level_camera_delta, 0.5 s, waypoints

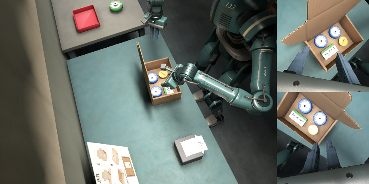R -15 993 888, -10 97 -21, -89 1 45, 15. L 38 1018 629, -40 84 38, 57 -9 82, 55. Base. Camera 1290, -9 87 49, 100 10 0

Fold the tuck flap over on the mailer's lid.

R455436388503564499485 L450495466510559515500 B500500500
